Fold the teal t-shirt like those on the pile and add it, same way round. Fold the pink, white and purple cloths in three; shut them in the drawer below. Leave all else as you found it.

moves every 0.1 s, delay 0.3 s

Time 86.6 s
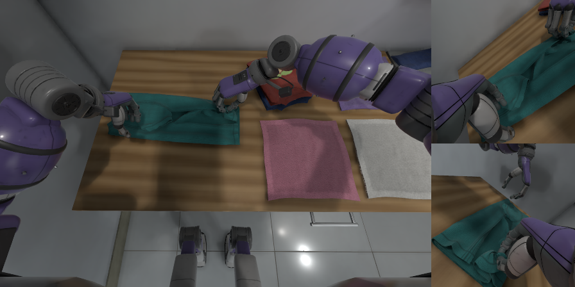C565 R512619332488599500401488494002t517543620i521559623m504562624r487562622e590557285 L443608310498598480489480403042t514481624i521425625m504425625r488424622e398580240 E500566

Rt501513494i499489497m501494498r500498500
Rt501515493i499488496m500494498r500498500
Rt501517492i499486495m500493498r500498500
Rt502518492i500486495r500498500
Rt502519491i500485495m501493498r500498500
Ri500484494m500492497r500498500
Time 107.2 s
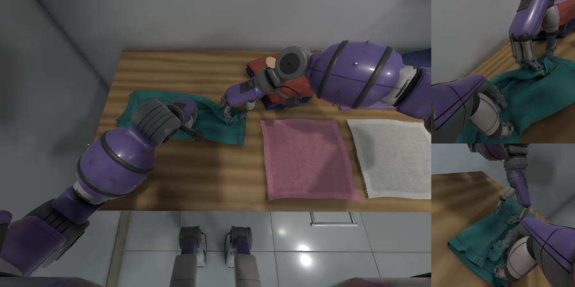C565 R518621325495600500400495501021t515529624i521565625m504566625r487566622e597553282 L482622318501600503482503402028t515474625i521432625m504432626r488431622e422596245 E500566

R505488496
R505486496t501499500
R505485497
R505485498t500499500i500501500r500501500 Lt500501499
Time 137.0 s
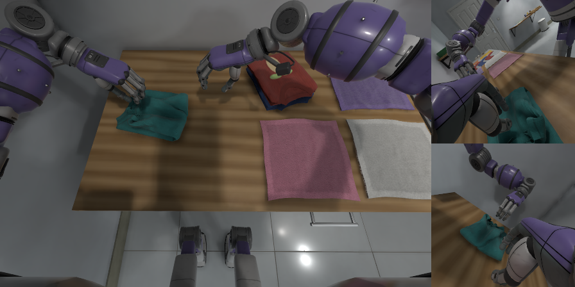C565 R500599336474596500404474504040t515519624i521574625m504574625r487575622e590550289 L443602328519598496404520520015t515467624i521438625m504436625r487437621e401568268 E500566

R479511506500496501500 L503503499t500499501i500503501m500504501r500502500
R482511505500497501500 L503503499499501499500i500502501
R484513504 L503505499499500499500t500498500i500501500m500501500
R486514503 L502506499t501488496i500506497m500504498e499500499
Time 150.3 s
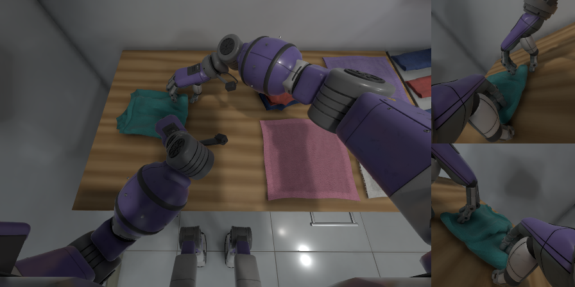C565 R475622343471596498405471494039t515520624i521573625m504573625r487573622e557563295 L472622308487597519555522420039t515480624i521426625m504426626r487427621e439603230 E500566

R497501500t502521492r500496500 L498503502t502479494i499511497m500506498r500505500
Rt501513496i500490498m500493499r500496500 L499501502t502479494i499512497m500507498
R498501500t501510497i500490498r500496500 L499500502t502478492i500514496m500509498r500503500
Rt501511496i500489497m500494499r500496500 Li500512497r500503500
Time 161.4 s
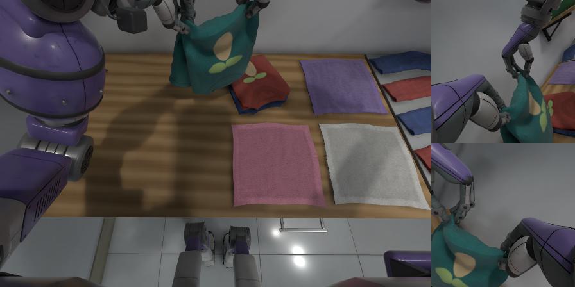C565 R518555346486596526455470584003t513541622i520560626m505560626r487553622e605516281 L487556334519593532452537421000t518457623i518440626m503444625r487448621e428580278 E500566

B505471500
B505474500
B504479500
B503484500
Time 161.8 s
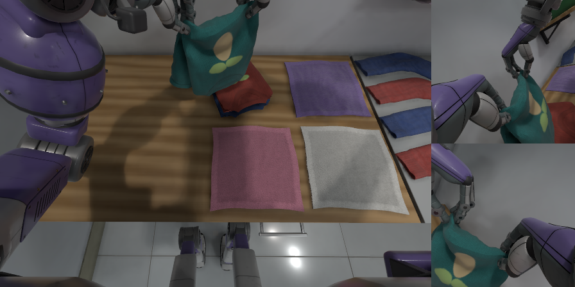C565 R518556346486596526455470585003t513541622i520560626m505560626r487553622e604516281 L487556334519593532452537421000t518457623i518440626m503444625r487448621e427580278 E500566

B501490500
hold
hold
hold
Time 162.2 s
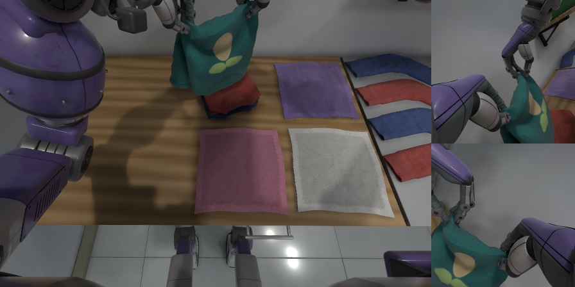C565 R518556346486596526455470584003t513541622i520560626m505560626r487553622e604516281 L487556334519593532452537421000t518457623i518440626m503444625r487448621e427580278 E500566

hold
hold
hold
hold
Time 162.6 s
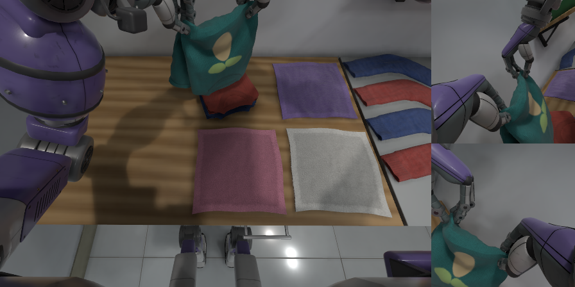C565 R518555346486596526455470584003t513541622i520560626m505560626r487553622e605516281 L487556334519593532452537421000t518457623i518440626m503444625r487448621e428580278 E500566

hold
hold
hold
hold
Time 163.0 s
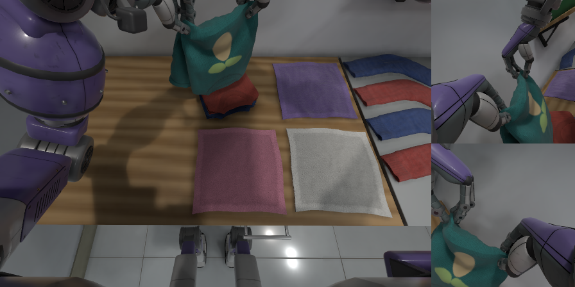C565 R518556346486596526455470584003t513541622i520560626m505560626r487553622e605516281 L487556334519593532452537421000t518457623i518440626m503444625r487448621e427580278 E500566

hold
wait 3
R505500493500501500500 L504500494498501501500
R510500485499502500500 L509500487496502502500
R513500479499503499500 L513499482495502503500
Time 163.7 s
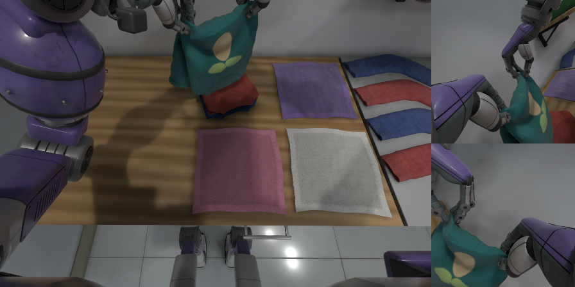C565 R518556346486596526455470584003t513541622i520560626m505560626r487553622e605516281 L487556334519593532452537421000t518457623i518440626m503444625r487448621e427580278 E500566

R514501477499503499500 L514500480495502503500
R514501477499502499500 L514501480495503504500e505491511
R515502477498502500500 L515501480494503504500e500486513
R515502477498503500500 L514501481494503504500m501509496e497483513
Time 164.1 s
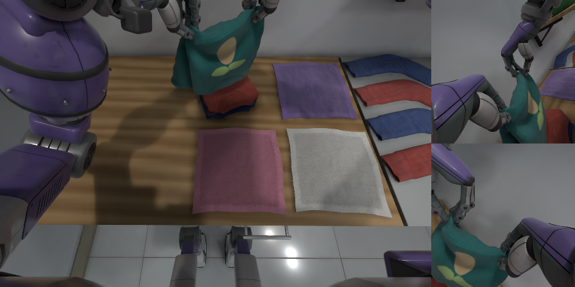C565 R521556341487596526458471586003t513541622i520560626m505560626r487553622e608516278 L490556330517595527449532420000t519457623i518440626m503444625r487448621e429579280 E500566

R514503479 L514502483494503503500e497484512
R511503483499502499500 L511503486496502503500r500501500e498488509
R509504487499502499500 L509504489497502502500e499492507
R506505491 L506505494498502501500t500475487e497495503
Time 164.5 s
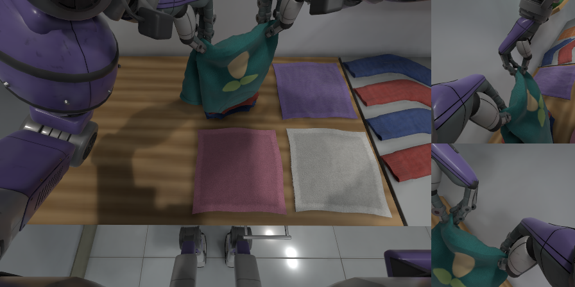C565 R528556332489596525461473588003t513541622i520560626m505560626r487553622e614517270 L496556321513597520445524420000t519457623i518440626m503444625r487448621e430574285 E500566

R504507495499502500500 L504506498i502521491e494497500
R503509498 L502508500499501500500e491498497
R502512500500501500500 L501512500e489500495
R501514500500501500500 L501514501500501500500e486500494
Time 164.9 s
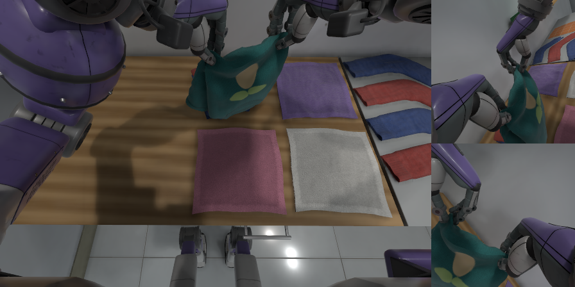C565 R532558326490597524463474589004t513541622i520560626m505560626r487553622e617518265 L500558316510598515442518421000t519457623i518440626m503444625r487449621e430570288 E500566

R501514501 L501514501e488502493
R500514501 L500514502500501500500
R500513502 L500513502
R498512504 L498512504500500499500
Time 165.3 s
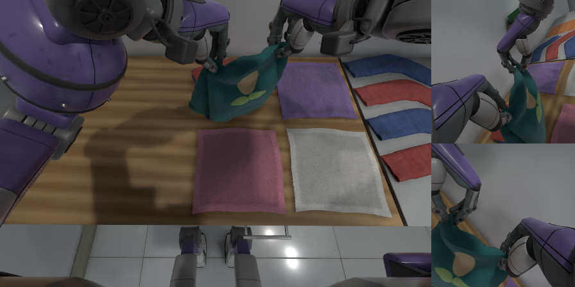C565 R533563325490597524464474590004t513541622i520560626m505560626r487553622e617520265 L501563316510599514441517421000t520457623i519440626m503444625r487449621e425569286 E500566

R498510506 L497511506501500499500
R497509506 L497510506
R498508505 L498508505501500500500
R499505504 L499505503
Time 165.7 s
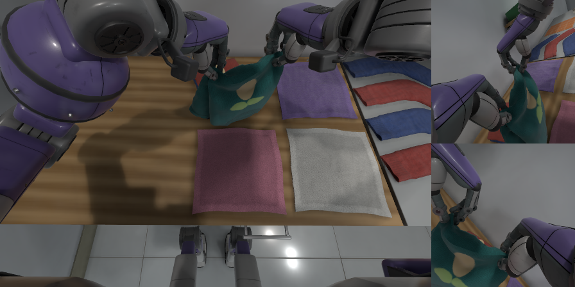C565 R532568326490597524464474590004t513541622i520560626m505560626r487553622e617523266 L501568317511598514440518422000t520457623i519440626m503444625r487449621e422572283 E500566

hold
hold
hold
hold
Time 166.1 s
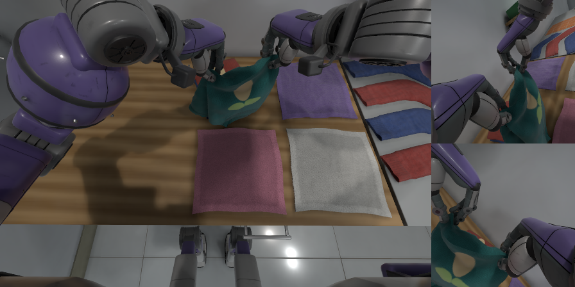C565 R532572328490597524464475590004t513541622i520560626m505560626r487553622e616524268 L500572319511598515440519422000t520457623i519440626m503444625r487449621e420573281 E500566

hold
hold
hold
hold
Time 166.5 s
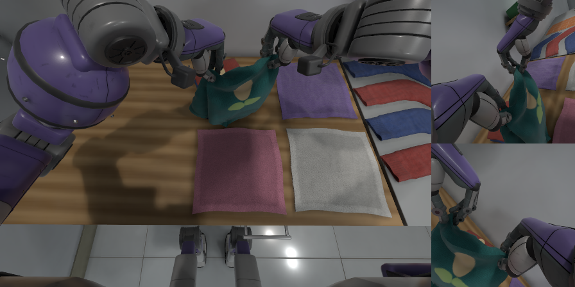C565 R532572328490597524464474590004t513541622i520560626m505560626r487553622e616524268 L500572319511598515440519422000t520457623i519440626m503444625r487449621e420573280 E500566

hold
hold
hold
hold
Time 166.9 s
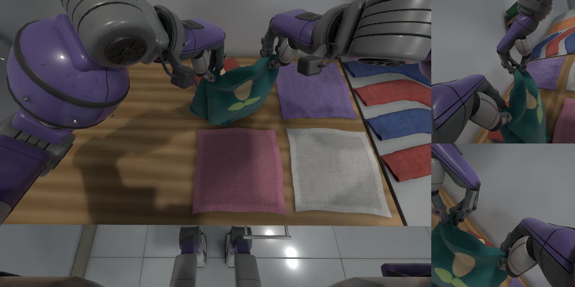C565 R532571328490597524464474590004t513541622i520560626m505560626r487553622e616524268 L500572319511598515440519422000t520457623i519440626m503444625r487449621e420573281 E500566

R503499501500499500500 L503498500500499499500
R506497502501497500500 L506497499500497499500
R508497503500496500500 L509497498500496500500
R508497503500496500500 L510497498500495501500
R508498504500496500500 L510497499500495500500
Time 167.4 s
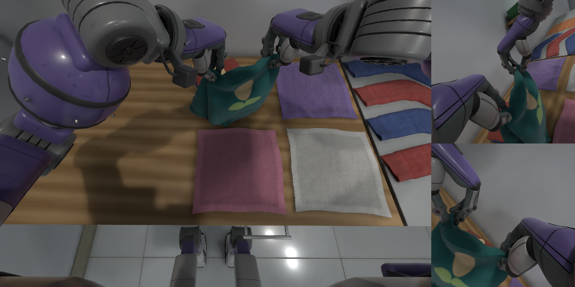C565 R532571329490597524463474589004t513541622i520560626m505560626r487553622e616524267 L500571319512598515441519421000t520457623i519440626m503444625r487449621e421573281 E500566

R508498504500496500500 L510497499500495500500
R508498504500495500500 L510498499500496500500
R508498505500495500500 L510498499500496500500
R508498505500496500500 L509499500500496500500
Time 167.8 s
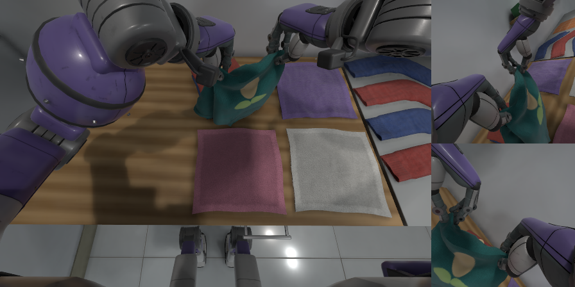C565 R536570330489597523458474587004t513541622i520560626m505560626r487553622e618524263 L504570319511598516447519417000t519457623i519440626m503444625r487449621e426573284 E500566

R507498505500496500500 L509499501500495500500
R506499505500496500500 L508499501500496500500
R506499506500496500500 L507499501500496500500
R505499506500497500500 L506500501500497500500
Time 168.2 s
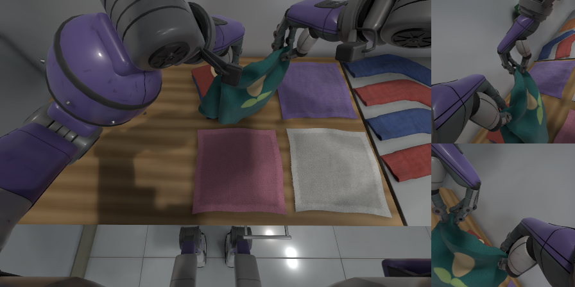C565 R539569332487597522452474584004t513541622i520560626m505560626r487553622e620523260 L508569319510598517452519414000t519457623i519440626m503444625r487449621e432573286 E500566

R503499505500497501500e501495499 L505500502500497500500
R501500504 L503501503
R500501505500499500500 L501501504500498500500
R500505505 L500504504
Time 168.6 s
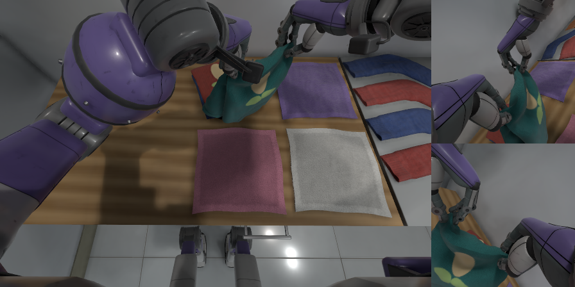C565 R541569334486597522448474581003t513541622i520560626m505560626r487553622e620523259 L511569319509598517457519412000t519457623i519440626m503444625r487449621e437573288 E500566

R500509506500499500500 L500508504
R500511506500499500500 L499511505
R499511507 L499511507500499500500
R498511508 L499511508
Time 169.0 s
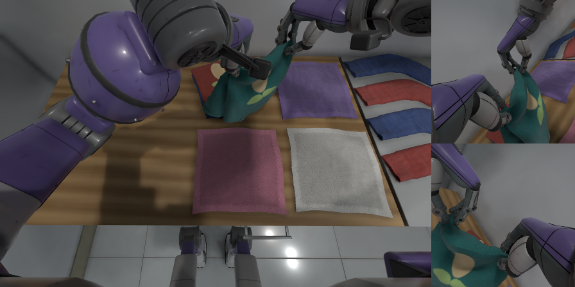C565 R541570336485597521446474580003t513541622i520560626m505560626r487553622e620521260 L512570320508598517459519411000t519457623i519440626m503444625r487449621e438573288 E500566

R499509510 L499510509
R497507511 L497508511
R495506513 L495506514e491497498
R492505516 L492505516
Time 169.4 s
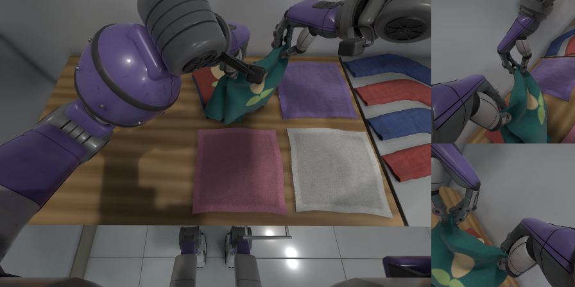C565 R541574339485597521446474580003t513541622i520560626m505560626r487553622e619522262 L511574323508598517459519411000t519457623i519440626m503444625r487449621e436575286 E500566

R490505518500500499500 L490505518
R488505520 L488505519499500501500
R487504521 L488504520
R488505520499500500500 L488505520
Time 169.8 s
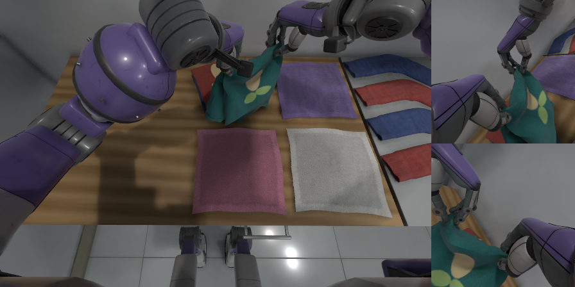C565 R538577345485597521446474580003t513541622i520560626m505560626r487553622e616523267 L509577330508598517459519411000t519457623i519440626m503444625r487449621e433575285 E500566

R490507518 L489507519499500500500
R490508518499500499500 L490508518
R490509518 L490508518498500501500
R490509518 L490509518
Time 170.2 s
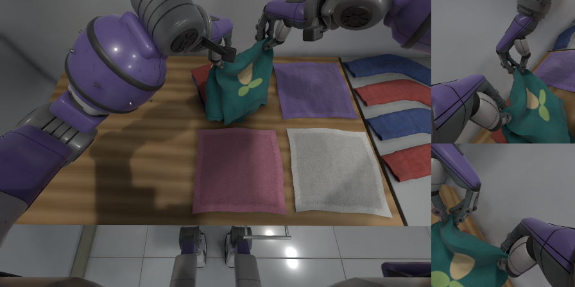C565 R533579354486597520445476580003t513541622i520560626m505560626r487553622e610524276 L504579338507598516459517410000t519458623i519440626m503444625r487449621e430574285 E500566

R491510518499500499500 L490510519498500501500
R491510518 L490511518498500501500
R491511517t505525488e483501514 L490511517498500501500
R492512516499500499500 L491511516498500501500
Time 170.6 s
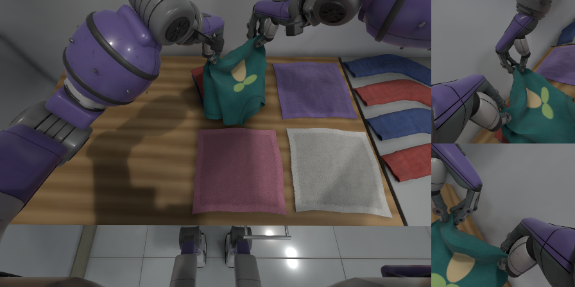C565 R529583361487597519445477580003t513541622i520560626m505560626r487553622e604525283 L500583345506599513459514410000t519458623i519440626m503444625r487449621e428573285 E500566

R492511516 L492512515498500501500
R492513515499500499500 L492513515498500501500
R492514515499501499500 L492514515498500501500
R492515515499501499500 L492514514498500501500
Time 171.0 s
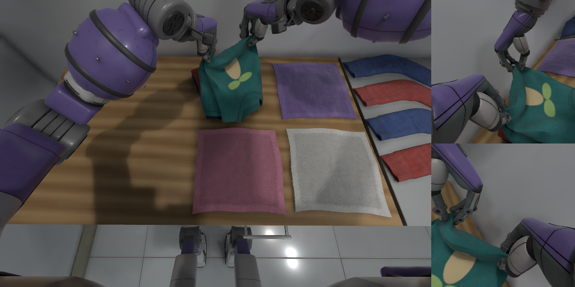C565 R526588368488598517444479581003t513541622i520560626m505560626r487553622e597526289 L496588353504599510458511410000t519458623i519440626m503444625r487449621e427572285 E500566

R493515514499500499500 L493515513498500501500
R493515512499500499500 L494515513498500501500
R494514511499501499500i500480492 L494515512498500501500
R495513510499501499500 L494514510
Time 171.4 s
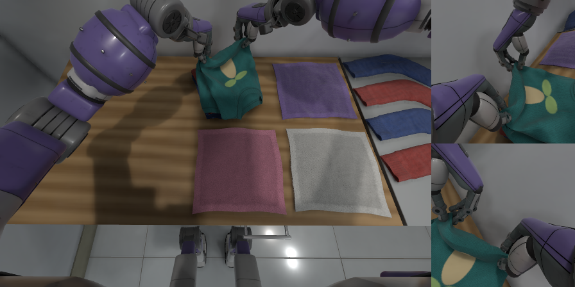C565 R522594374490598515445482581003t513541622i520560626m505560626r487553622e589529294 L493594358503600506458507409001t519458623i519440626m503444625r487449621e428571286 E500566

R496513509 L495513508499500501500
R496512507r500499500 L497512507
R497512505499500500500 L497511506499500501500
R498510505 L497511505
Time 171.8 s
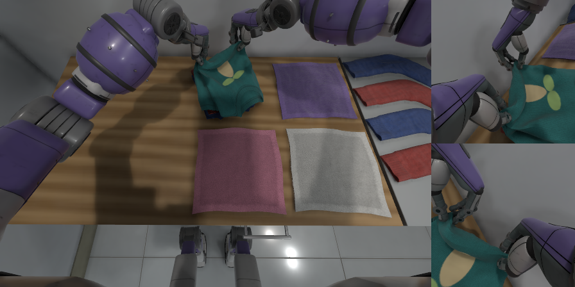C565 R520600379491599513445484582003t514541622i522559626m505560626r487553622e583533297 L490600363502600504458504409001t519458623i519440626m503444625r487449621e429571287 E500566

R498510504499501499500 L497510504499501500500
R498509504 L498510504498501500500
R498509504 L498509504
R498508503 L499508503
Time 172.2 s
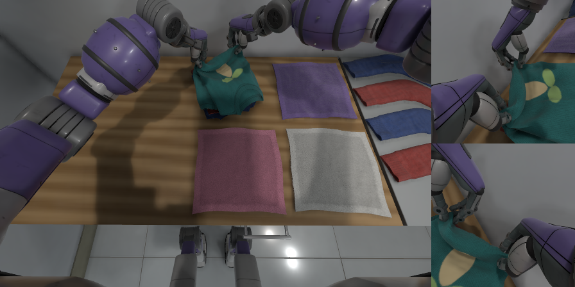C565 R519605381491599512445485582003t514541622i522559626m505560626r487552622e578536298 L489605365501600502458503409001t519458623i519440626m503444625r487449621e430572287 E500566

R499508502 L498508502500500501500
R500507502 L499507502
R500506501 L499506501499500500500
R500504501 L500504501499500500500
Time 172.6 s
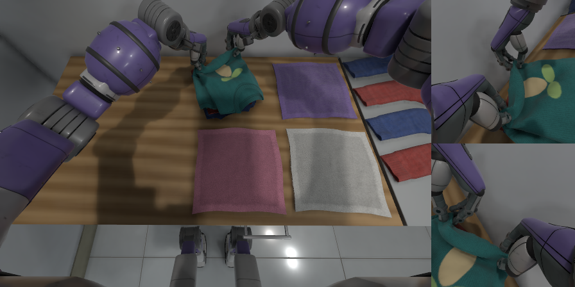C565 R518609382492599512445486582003t514541622i522559626m505560626r487552622e575539299 L488609367501600501457501410000t519458623i519440626m503444625r487449621e431572287 E500566

hold
L500500500
hold
hold
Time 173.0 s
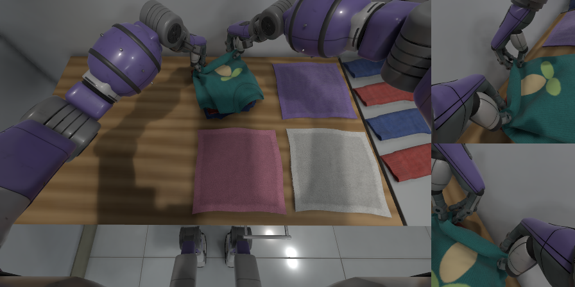C565 R518611383492599512445486583003t514541622i522559626m505560626r487552622e574541299 L488611367500600500457500410000t519458623i519440626m503444625r487449621e432572287 E500566

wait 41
Rt504523490i498482493m500489495 Lt500475488i500521492
R500499499t504520492i498484494m500490496 Lt498483492i501516494m501505497r500498500
Rt503514495i499488496m500492497r500502500 L499499499t497497499i502507498m501500500r500494500
Rt502502499i500495498m500497498r500506500 Lt496506501i502502499m501497500r500492500
R501500499t501493501i500501499m500501498r501508500 Lt495509501i501499499m501495500r500492500
Rm500500499e501495501 L500500499t495507501i500500499m500497500r500496500
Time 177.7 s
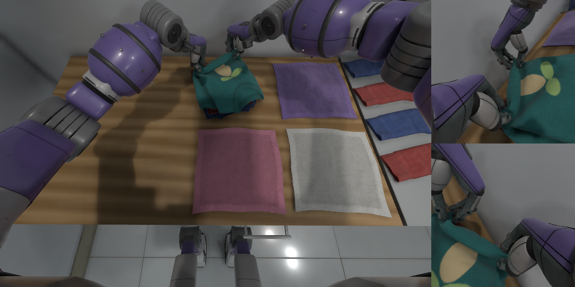C565 R518610383492599512445486582004t514541623i521559626m504560626r487552622e574541299 L488610367500600500457500410001t519458623i519440626m503444625r487449621e432572287 E500566

R501499499t501491502i500504500m499504500r500506500 L500499499t497509500i500496499m500495500r500495500
Rt501493501 L499499499t499504500i500497500m500498500r500497500
Rt501494500i500504500m500504500r500505500 L499499499t500504500i500495500m500496500r500495500
R501499499t500499500i500501500m500501500r500502500 Lt501502500m500497500
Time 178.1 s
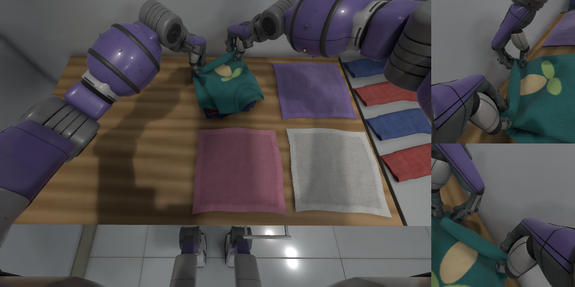C565 R518610382492599512445486583010t515535624i521560625m504560625r488559622e575540299 L488610367500600500457500410012t515466624i521440625m504440625r487440621e431572287 E500566

Rt500497500i500504500m500503500r500504500 L500499499t501503500i500496500m500496500r500496500
R501498499i500503500m500503500 L500498499
R501496500t500498500 L499496499
R500493500r500501500 L499493500
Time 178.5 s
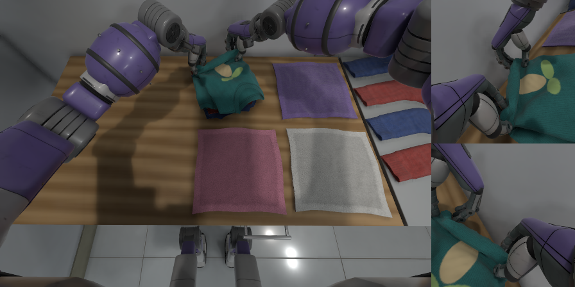C565 R518610382492599512445486582021t515528624i521564625m504564625r488565622e575539299 L488610366500600500457500410022t514472624i521435625m504435625r487435621e431572287 E500566

R500490500 L500489500e497494504
R500488500 L501487500e497493504
R500486500 L500486500
R499486500 L500486500
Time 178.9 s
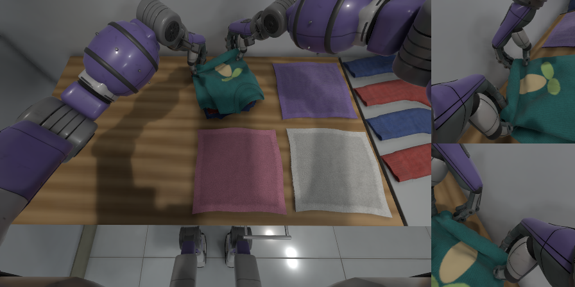C565 R519608382492599512445486583026t515526624i521567625m504567625r487567622e576538299 L487608366500600500457500410026t515474624i521432625m504433625r487432621e430572287 E500566

R500486499 L500486499
R501486498 L500486498
R503486495 L498487495
R504488491 L497488491
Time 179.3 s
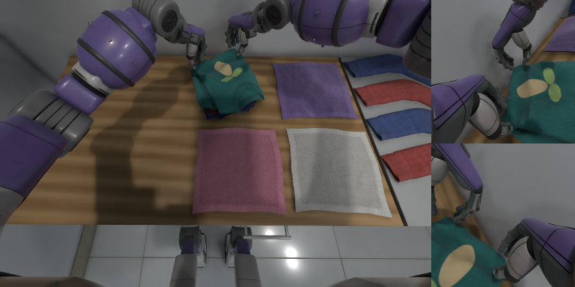C565 R519603382492599512445486583026t515526625i521567625m504567625r487568622e577535299 L487602366500600500457500410026t515474624i521432625m504433625r487432621e429569288 E500566

R505488488 L496489488
R506490486 L496490486
R506491487 L496491486
R505493489 L496493488
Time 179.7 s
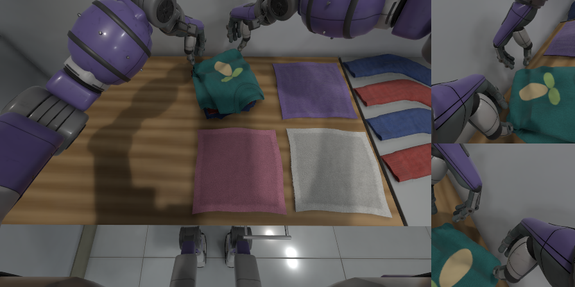C565 R519597380492599512445485583026t515526625i521567625m504567625r487568622e581531298 L487597364500600500457500410026t515474624i521432625m504433625r487432621e428568288 E500566

R503497494
R501499498 L499499498
hold
hold
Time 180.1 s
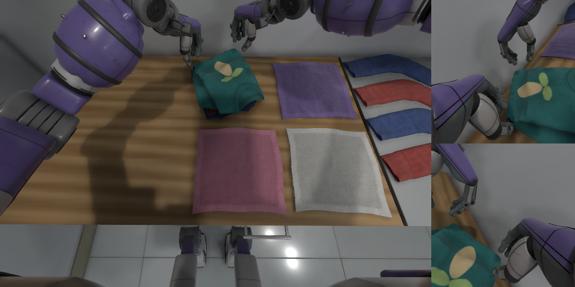C565 R522593374492599512445485583026t515526625i521567625m504567625r487568622e587528295 L485593358500600500457500410026t515474624i521432625m504433625r487432621e424568286 E500566

R499504502499501500500t500501500m500499500r500499500e495499503 L502504503500498500500t500499500i500501500m500501500r500501500
R498508504500503500500t500506498i500497499m500498499r500497500 L504509506501496500500t500495499r500503500
R497512506500504500500t500503500i500498500m500497500 L505513507502494500500t501486497i500506499m500503499
R496514506500504500500t500505499i500498499m500499499r500497500 L505514508502494499500t500497500i500503500m500504500r500503500
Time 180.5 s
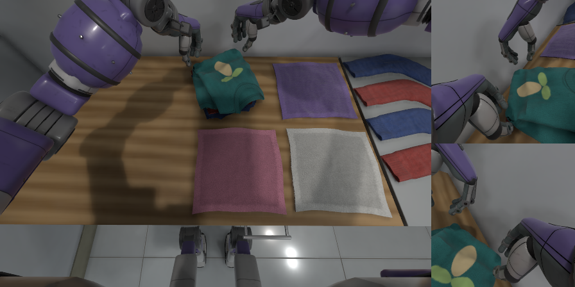C565 R522593374492599512446486583026t515526625i521567625m504567625r487568622e587528295 L485593358500600500457500410026t515474624i521432625m504433625r487432621e423568286 E500566

R496515506500505500500t501512497i500494499m500497499 L506514509502493499500i500503500
R496515506500506500500t500502500i500497500m500497500r500497500 L505514509502492499500t500499500m500501500r500503500
R496515506500506500500m500497501 L504515508502491499500t500501501i500500501m500501501r500501500
R496515506500505500500t500498501i500501500m500501500 L502516507502492500500t500498500i500501500m500501500r500501500
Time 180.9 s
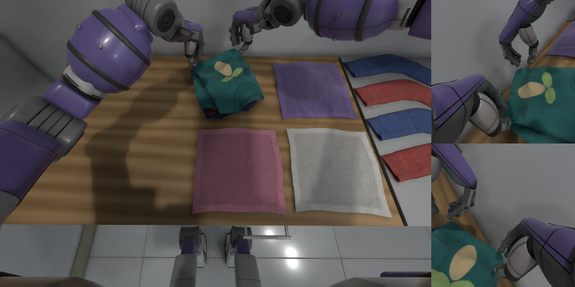C565 R521598376493599512450486585018t515532624i521565625m504565625r487564622e584529297 L487598361501600502465502406015t515466623i521436625m504436625r487436621e426570286 E500566

R497514506t501510497i500495499m500498499 L501514506502495500500t501488496i500507498m500505498
R498513505t500499500i500501500m500499500 L500513506t500498499i500502499m500501499
R498511505500501500500t500505498i500497499m500497499 L500512505t500504502i500499501m500500501
R498511504t501511496i500493498m500495499 L500511505t499508503
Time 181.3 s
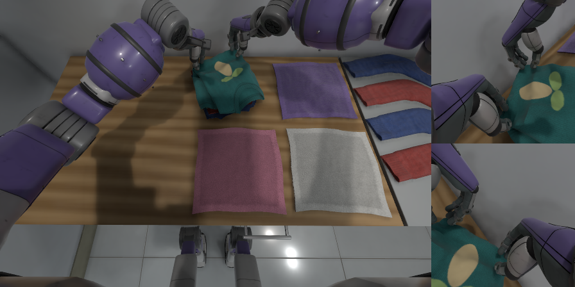C565 R519604379493599512457486589013t515534623i521562625m504563625r487562622e580534298 L489604365501600505476505403013t515466624i521438625m504438625r487438621e430573286 E500566

R498510504t500496502i500502501m500501501 L500509504i500499501
R498508504t500499501i500501501m500500501r500496500 L500508503
R499506503t499489503i500504502m500503501r500501500e494501502 L500507502
R500504502i500502501 Lt500501500m500499500
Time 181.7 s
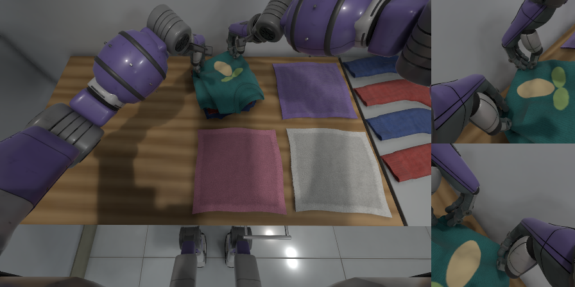C565 R519609381494599512458486590000t516544620i521556623m504558624r487562622e577537299 L488609367501600505477505403013t515467625i521438625m504439626r487438621e432575285 E500566

R500497501501500500500 L500497500500501500500i500499500
R501491499502500500500t500496501m500501500 L500492499t500502500m500498500r500499500
R502486498503500501500i500501500m500501500 L499487499501502500500
R502485497503501501500i500501500m500501500r500501500 L499486499i500498500m500498500r500498500
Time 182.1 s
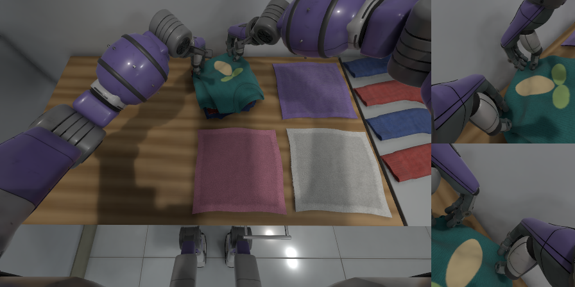C565 R518611382494599512458486590012t515534624i521561625m504561625r487562622e574538300 L488611367501600505476505403014t515468625i521438626m504439626r487438621e433575285 E500566

R502484496503501502500t500499500i500501500m500501500 L498484498501502499500i500499500
R502483495503501502500i500501500m500501500r500501500 L498484497501503499500t500501500i500498500m500498500r500498500e491493502
R502484494503500502500i500501500m500501500 L497483496501503500500m500499500
R502486493503500501500t500499500i500501500m500501500r500501500 L497484496500503500500t500502500m500499500
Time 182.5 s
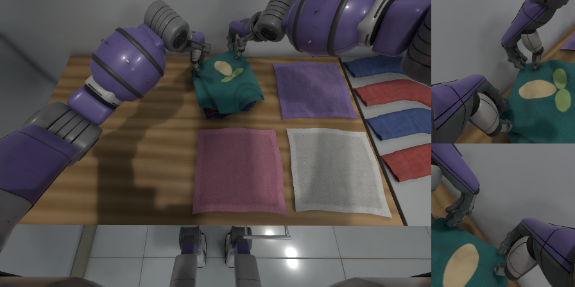C565 R519606381493598516459482589016t515531624i521562625m504562625r487563622e578537299 L488606367502600506474506404018t515470625i521437626m504437626r487436621e432574285 E500566

R501490491503501501500i500501500m500501500 L497487495500503499500i500499500r500499500
R501493489504501502500t500499500i500501500m500501500r500501500 L496489495501504499500t500502500i500499500m500499500r500499500
R500495484504501502500t500499500 L496493494501504500500i500499500m500499500r500499500
R500496479504501502500t500499500i500501500m500501500r500501500e517508489 L496495494501503500500t500502500i500498500m500498500r500498500
